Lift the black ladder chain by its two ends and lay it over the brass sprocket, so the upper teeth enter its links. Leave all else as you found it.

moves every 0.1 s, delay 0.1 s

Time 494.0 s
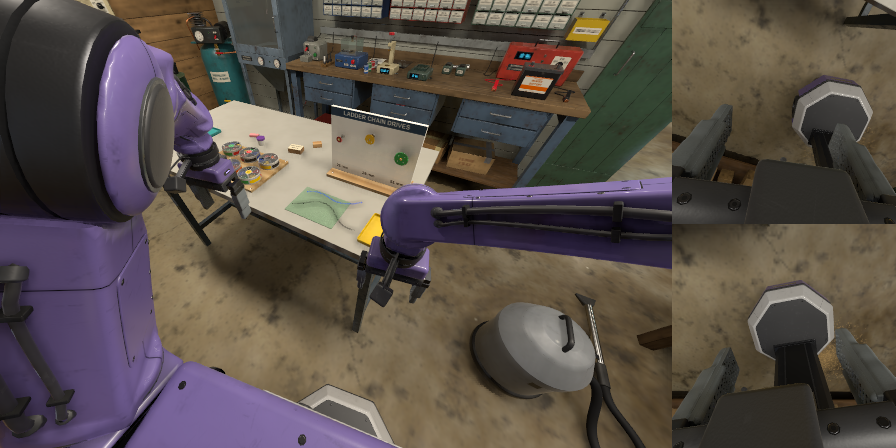C547 R521606302500600500595500469094e573511250 L430592348500600500595500469094e462507276

hold
B504500504
B516500514
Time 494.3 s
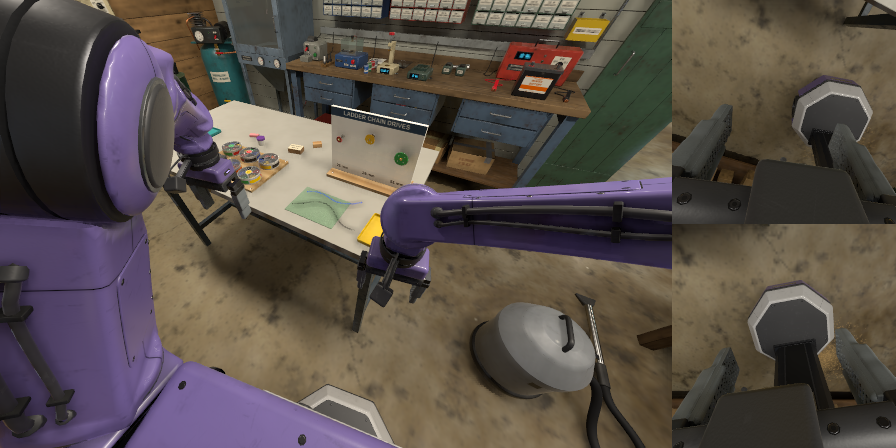C547 R521606302500600500595500469094e573511250 L430592348500600500595500469094e462507276

B532501528
L500502504 B546502540
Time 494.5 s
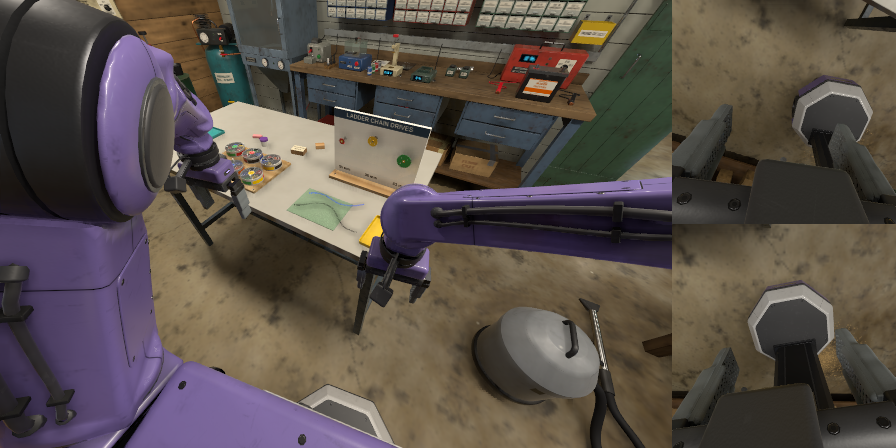C546 R521605303500600501595500469094e573511251 L430592348500600501595500469094e462507277

R500502506 B556502548
L499502503 B561503550
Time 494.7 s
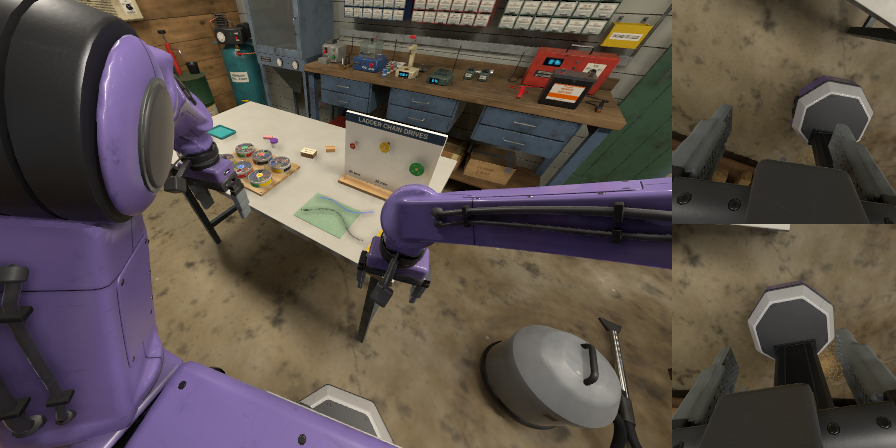C546 R521606303500600500595500469094e573511246 L430592348500600500595500469094e462507274

B560503551
B553502546
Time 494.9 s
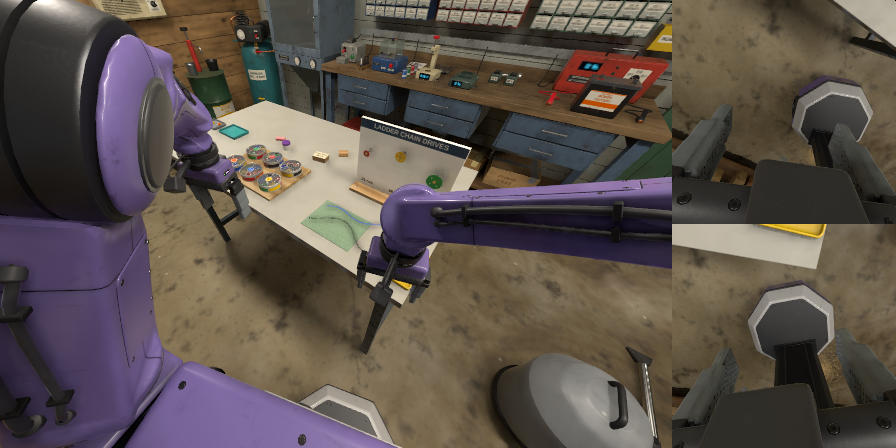C547 R521606302500600500595500469094e572510245 L430592347500600500595500469094e462507273

B542501535
B528501524
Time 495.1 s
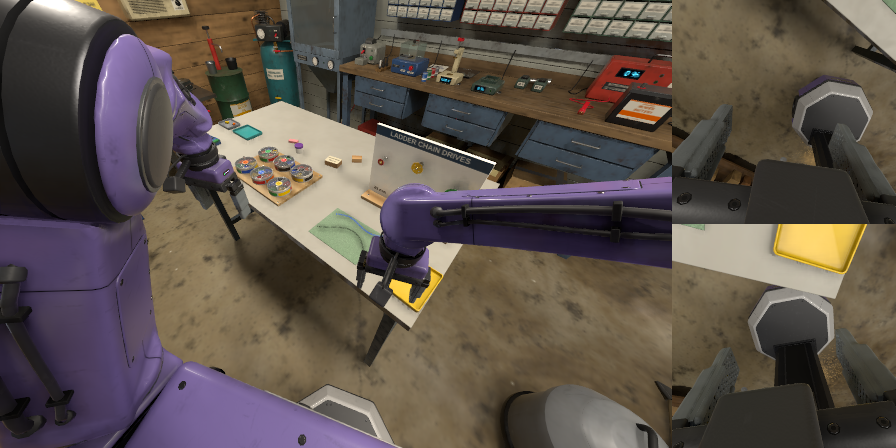C547 R521606302500600500595500469094e573510246 L430592347500600500595500469094e462507273

R500499497
R500499496 L500498497
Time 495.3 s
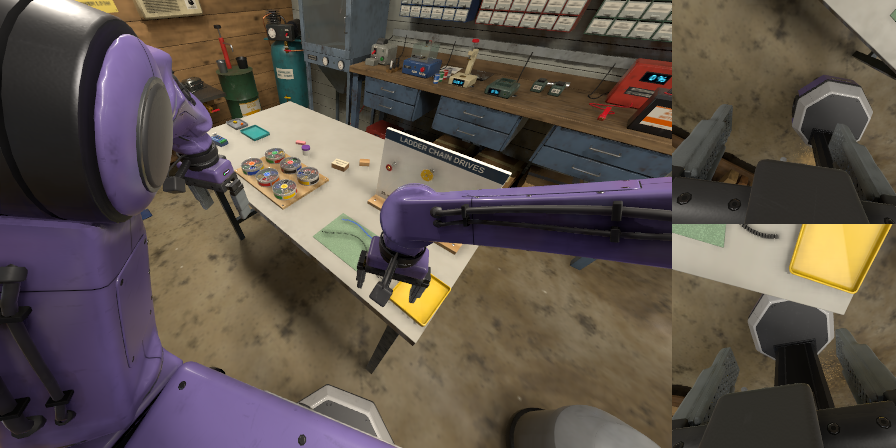C547 R521606302500600499595500469094e573510249 L430592347500600500595500469094e462507274

hold
hold
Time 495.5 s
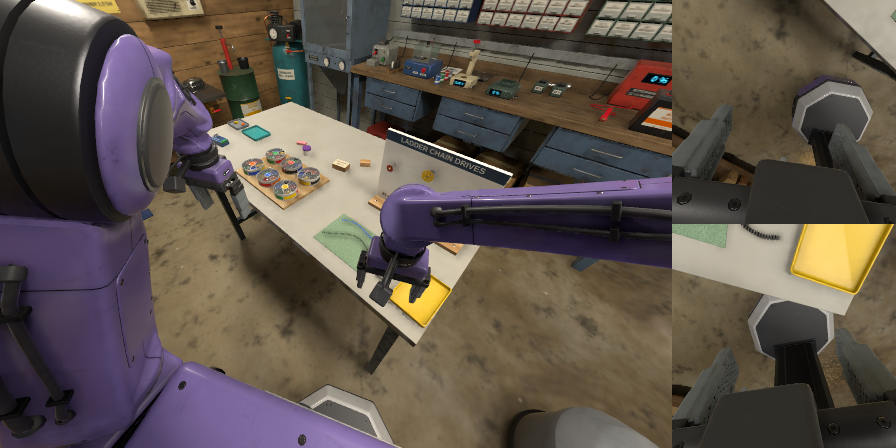C547 R521606302500600500595500469094e573511250 L430592348500600500595500469094e462507276

L501501502
hold
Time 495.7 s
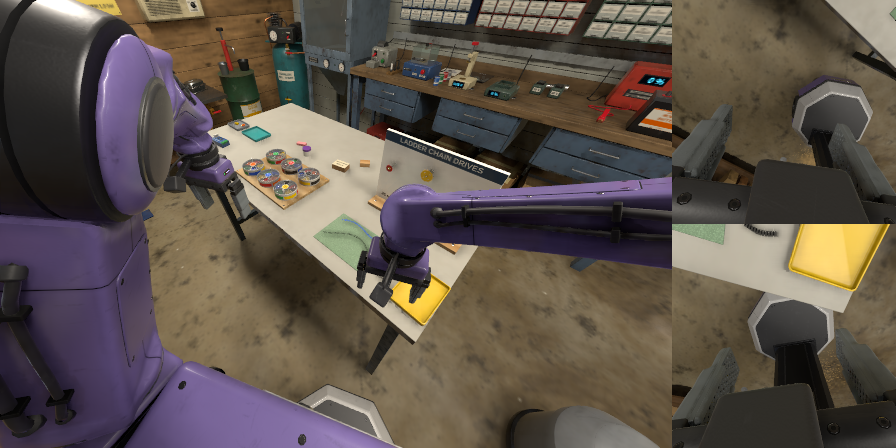C546 R521606303500600500595500469094e573511251 L430592348500600500595500469094e462507276

hold
hold
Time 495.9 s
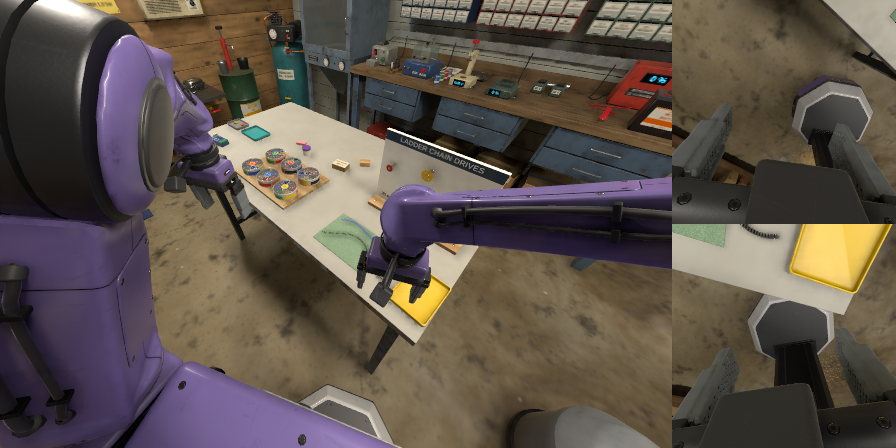C547 R521606302500600500595500469094e573510249 L430592347500600500595500469094e462507275

hold
hold
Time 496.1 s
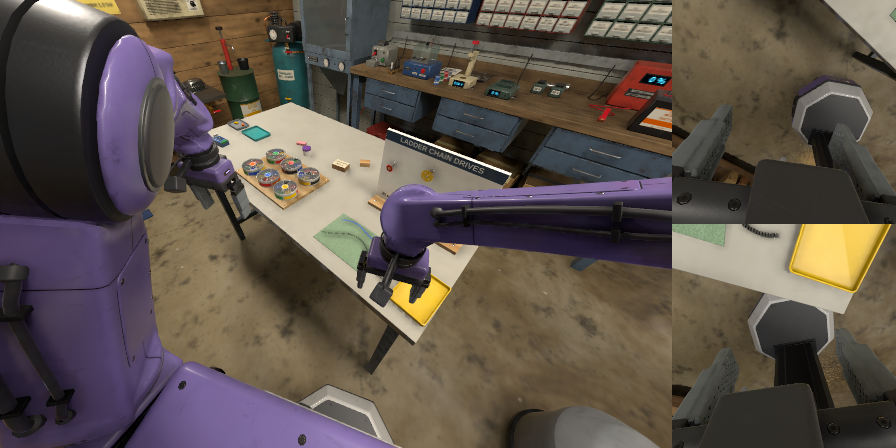C546 R521606302500600500595500469094e573511250 L430592348500600500595500469094e462507276

hold
R502503505500496500460 L511504505500506500460
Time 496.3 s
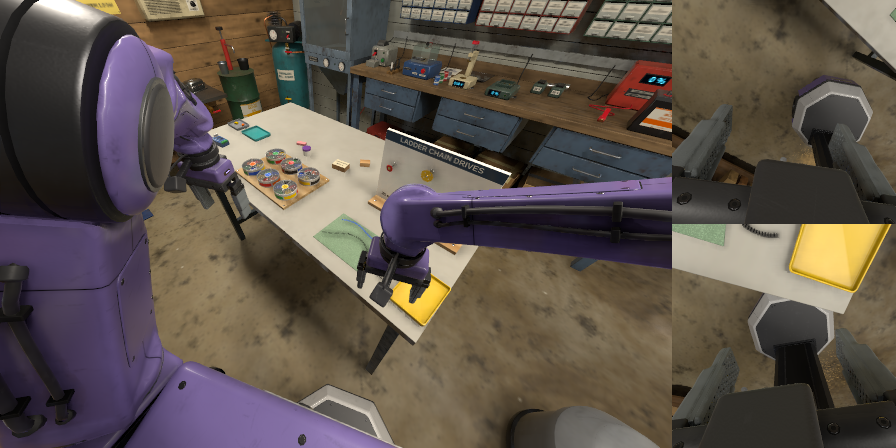C547 R521606302500600500595500469094e573511250 L430592348500600500595500469094e462507276

R503505509500491500460 L523508509500512500460
R505508515500486500460 L536513514500518500460
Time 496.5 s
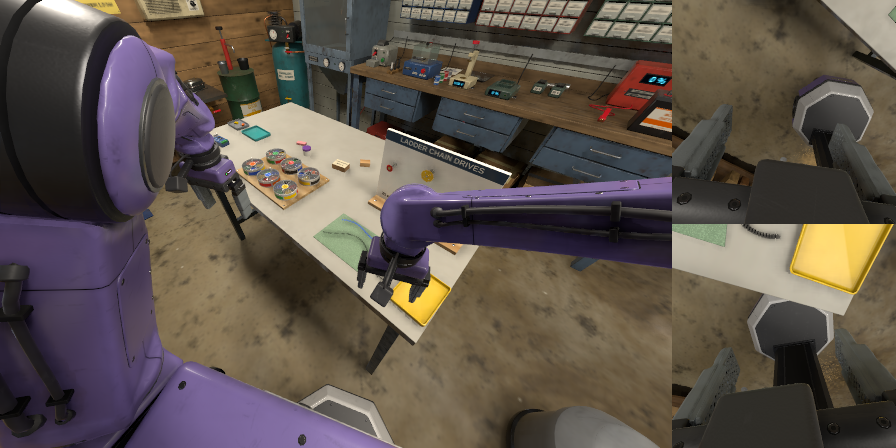C546 R522606303500600500596500471077e573511250 L432593348500600500594500466094e462507276

R507510518500483500467 L542515516500521500500e498502508
R507512519500481500500 L543517517500524500500e496502510
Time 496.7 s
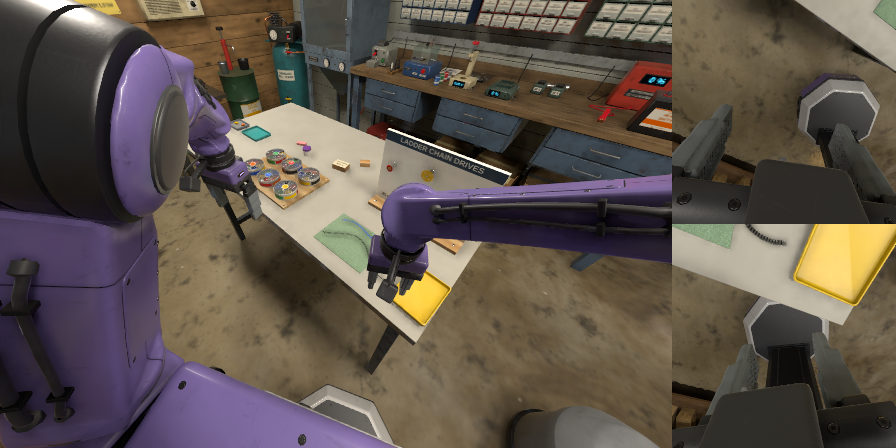C546 R522608306500600500598500480038e574512253 L438595351500600500590500456094e463508277

R506512517500481500500 L542517517500525499500
R505512516500481500500 L540518515500524499460
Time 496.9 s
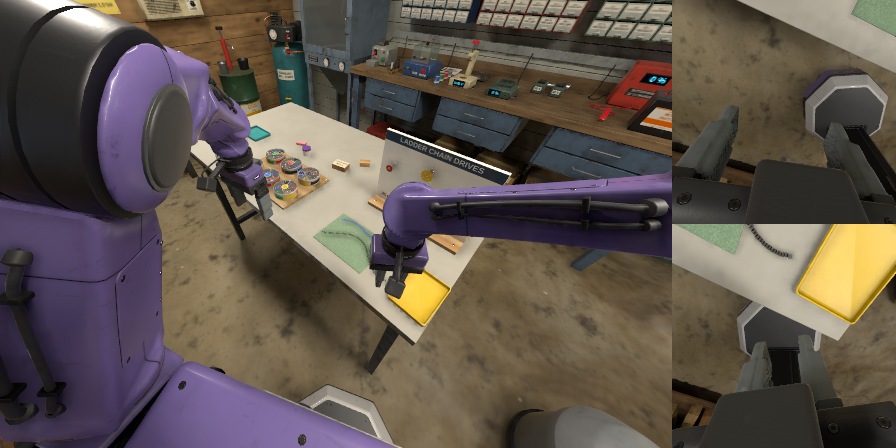C547 R524610309500600500600500491028e575515255 L446598354499600500582500443068e462508278

R506512516500481500500 L539518515500524499474e495505515
R506512516500481500500 L537518515501524500500e494506516
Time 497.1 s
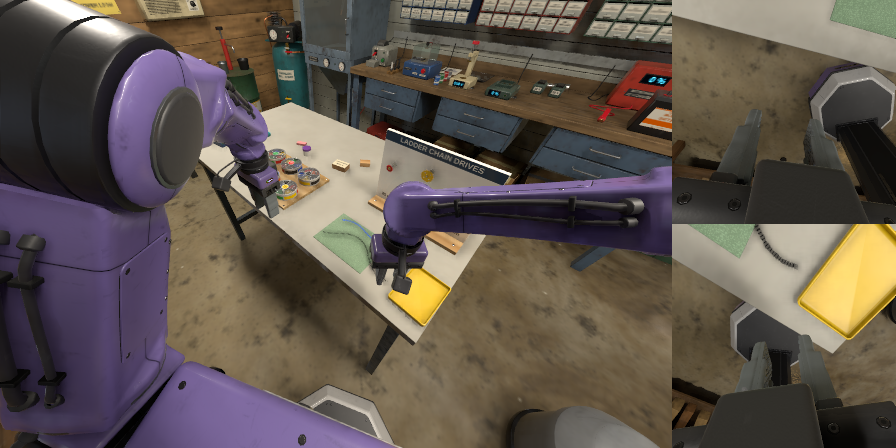C547 R525612312500600500600500503028e577518259 L453601356500600499573500432030e463509281

R506512515501481500500 L535518514501524500500e496507517
R504512514501481500500 L533519513501524500500e502510517
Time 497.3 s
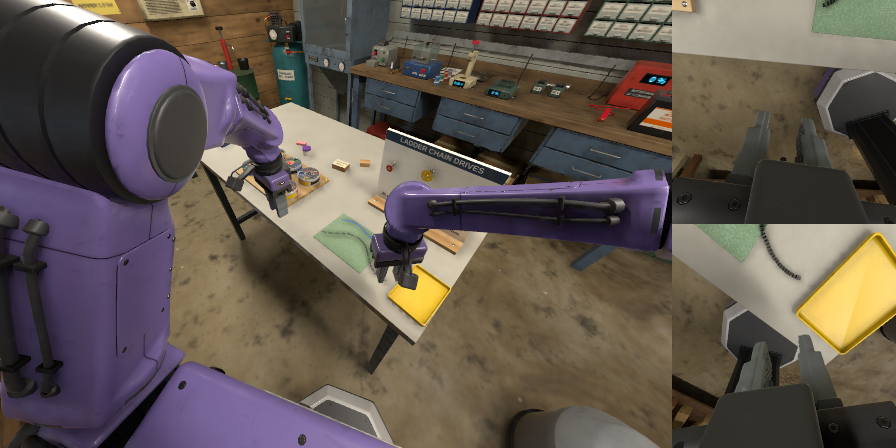C547 R526614315500600499599500514028e578520261 L459604359500600500562500422028e461510284

R504513513501481500500 L532519512500524499500e504511517
R504514512500481500500 L530520512500525499500
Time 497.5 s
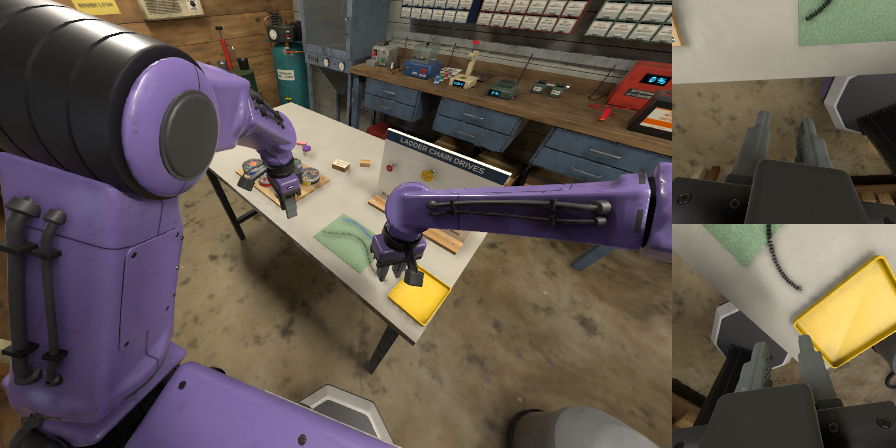C547 R527616317500600500597500526028e580523263 L465608361499600500550500414028e462512287

R505514512500481500500 L528520511500524499500
R504513511500481500500e507518511 L526521510500524500500
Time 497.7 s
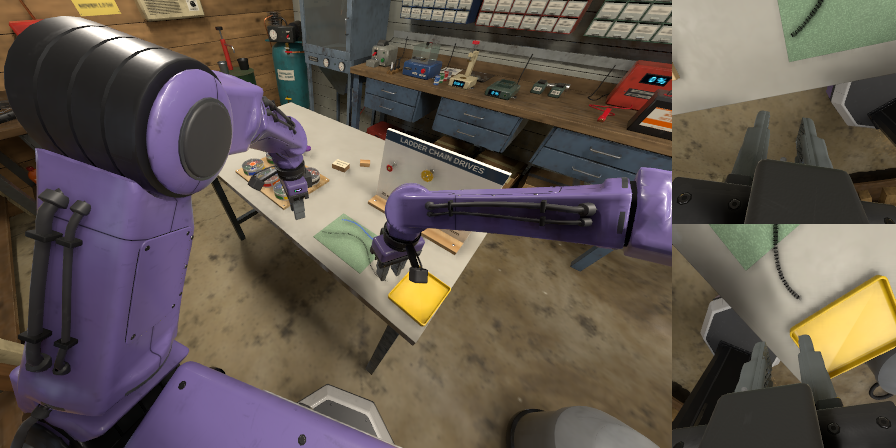C547 R527618319500600500594500534028e581526266 L469610363500600500540500409028e462514290

R503513510500481500500e507518511 L524521509501524500500
R503514509500481500500e506517510 L522521509501524500500
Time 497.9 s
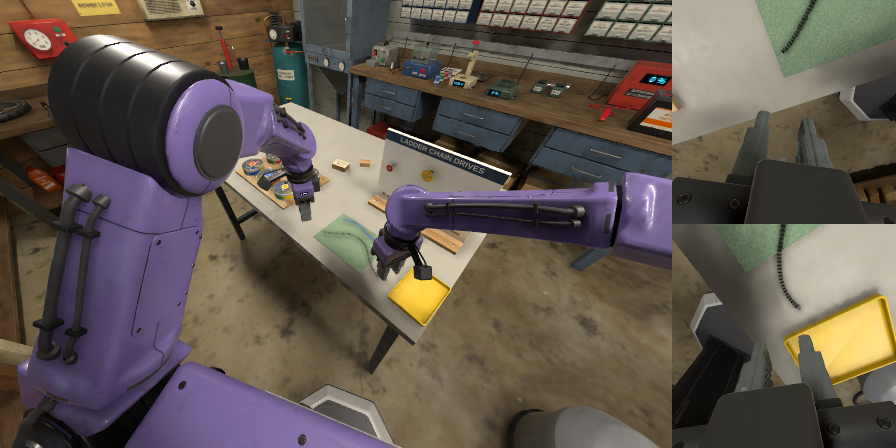C547 R528621321500600500588500547028e582529268 L475615365500600499523499403028e463516293

R503515508500482500500e505516510 L521521508501524500500
R503515508501482500500e505516509 L519522507500524500500
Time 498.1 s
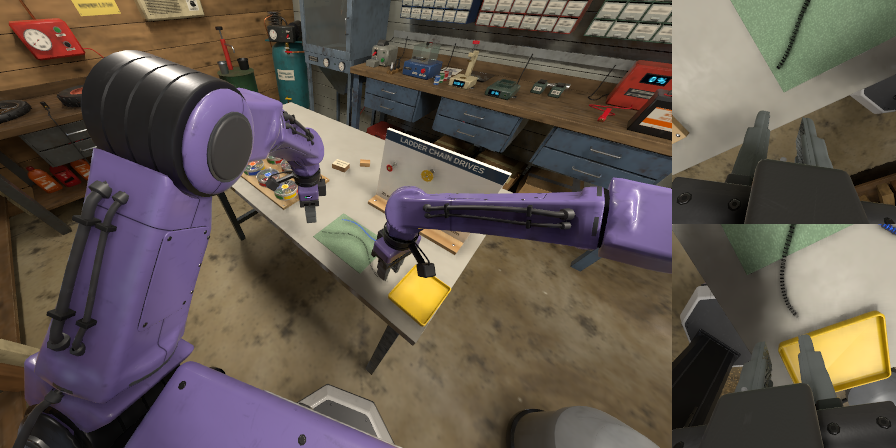C547 R529623323500600499582500557028e583532270 L478618366499600500509500400028e464519296

R502515507501481500500 L517522507500525500500
R502515507501481500500 L515522506500524499500
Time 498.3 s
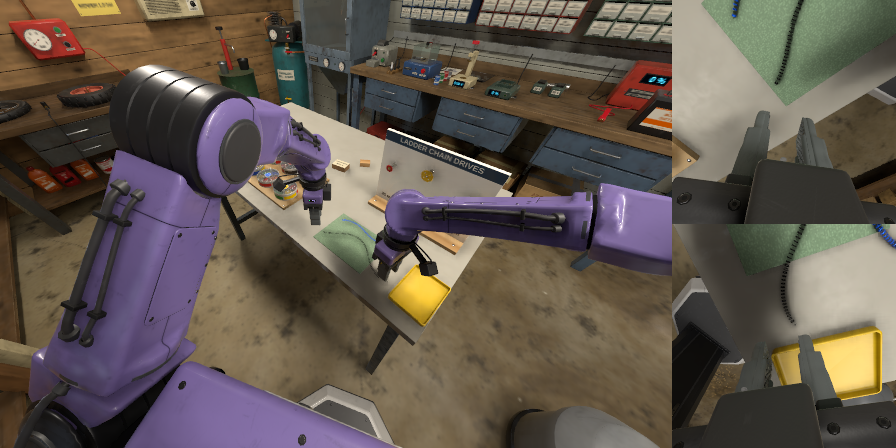C547 R529626324500600500575500566028e584535271 L482622368499600500494500400028e465521298

R502515505500481500500 L513522505500524499500
R502513504500484500500 L511520504500521499500
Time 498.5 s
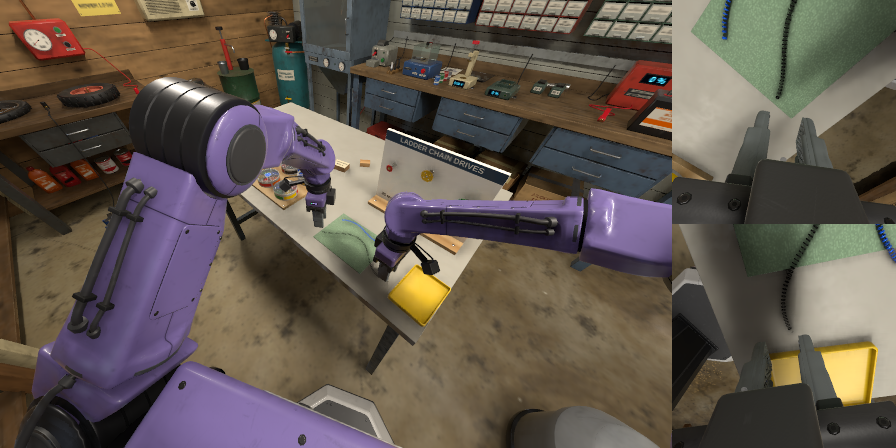C547 R529629325500600500567500574028e584538273 L484626369500600500479500402028e464524301

R501511503500487500500 L508517503501517500500
R501506502500492500500 L505510502501510500500
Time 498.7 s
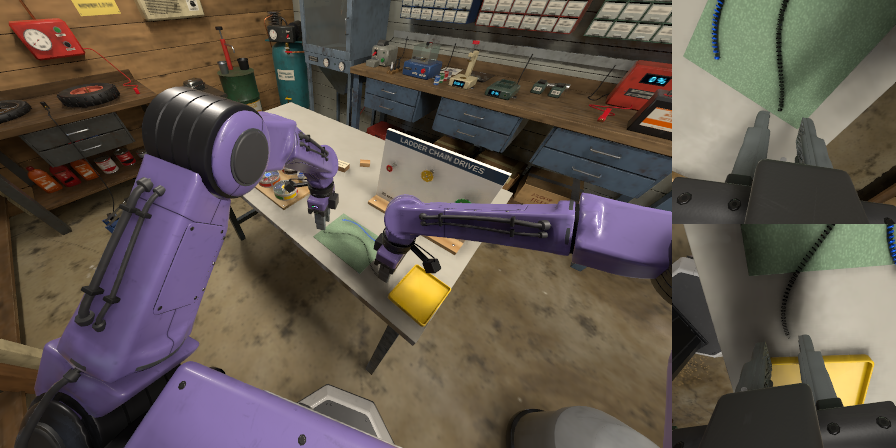C547 R530631326500600500559500580028e585540274 L486630369500600499467499406028e464526304

L502504500
hold
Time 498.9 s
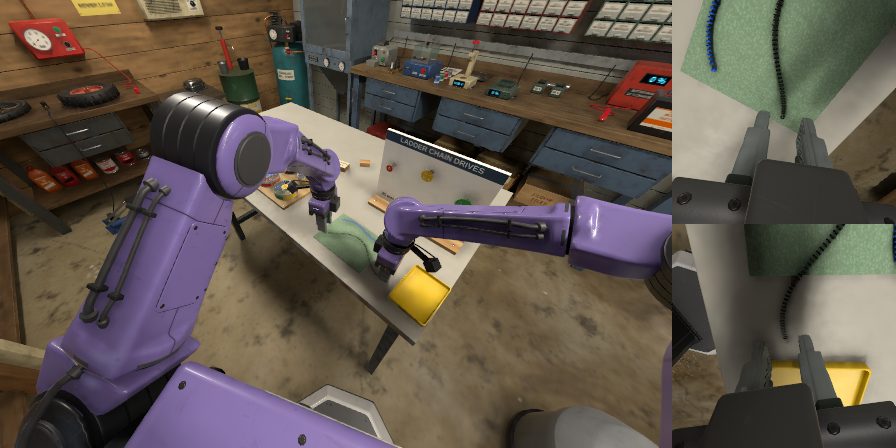C547 R530632326500600499556500583028e585541274 L487632370500600500461500408028e464528305

L499500499500500500500
L500500500
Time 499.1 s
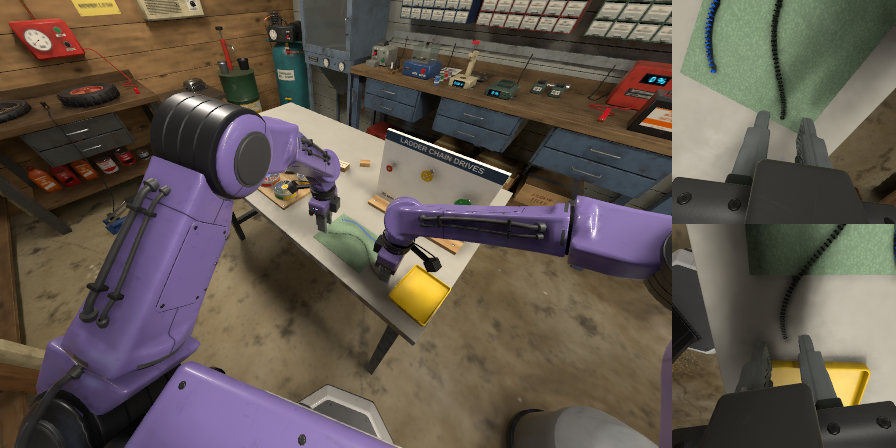C547 R530632326500600500555500583028e585542274 L487632370500600500461500408028e464528305

R500502500 L500501501500499500500
R499509501501499500500 L500509501500494500500
R499517501e499511506 L499517501500489500500
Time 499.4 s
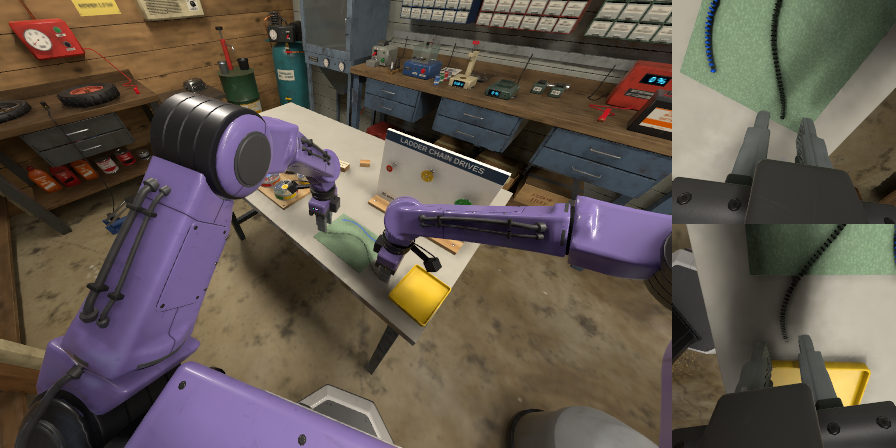C547 R530632326500600500555500583028e585542274 L487632370500600500461500408028e464528305

R499521501 L499521500500488500500
R499520500500499500500 L499519500500491500500
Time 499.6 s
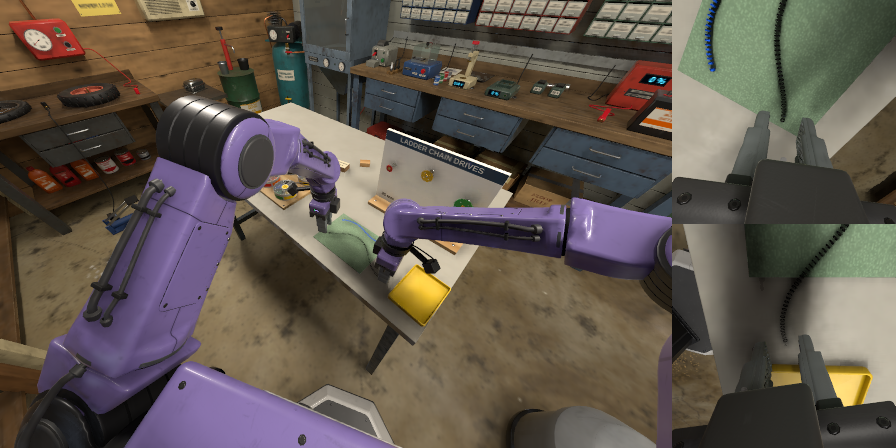C546 R530635327500600500555500584028e585543275 L487634370500600500466500406028e465529306

R499515500 L500515500500495500500
R500510499 L500510500
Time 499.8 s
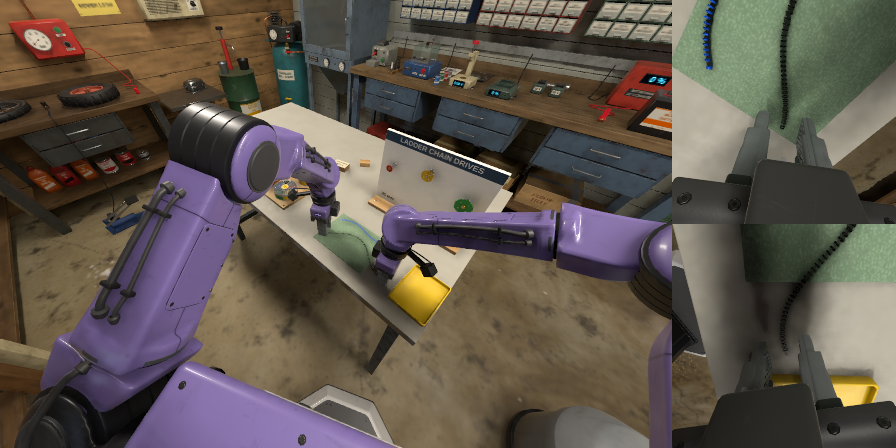C547 R530639327500600500554500584028e585545276 L487638370500600500472500404028e466531307

hold
R500502500
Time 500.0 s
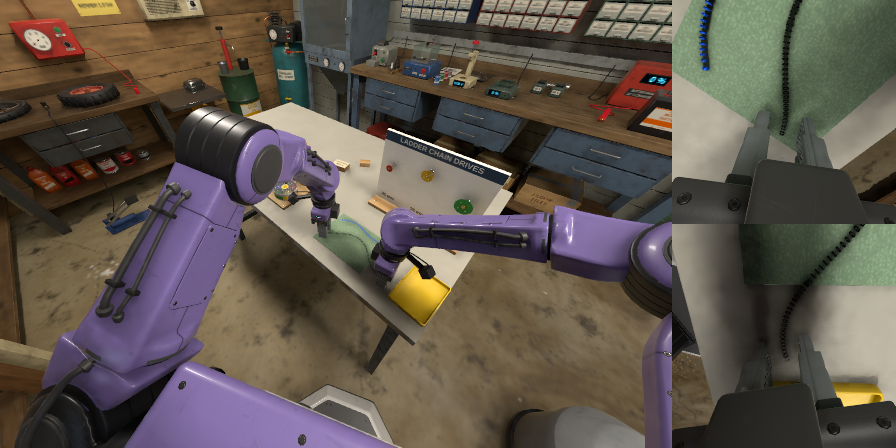C547 R529641326500600500554500584028e584546277 L487640370500600500474500403028e466533308

hold
hold
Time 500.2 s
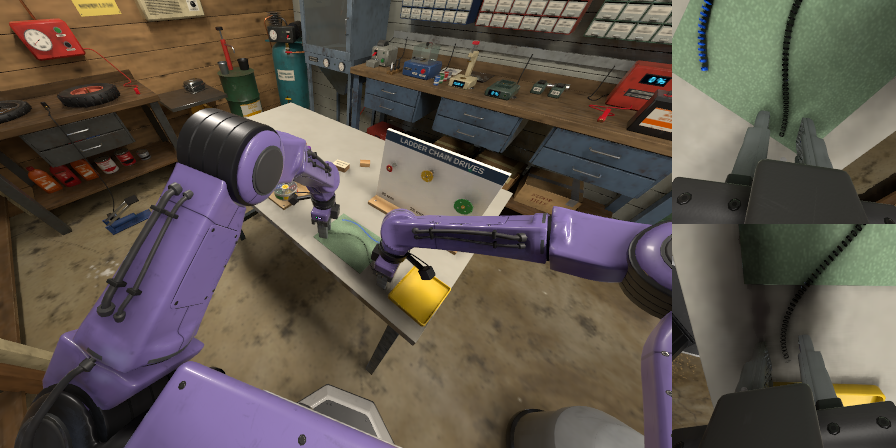C546 R530641327500600500554500584028e585546277 L487640370500600500474500403028e467533308

R500500500500500500493 L500500500500500500493
L500499500
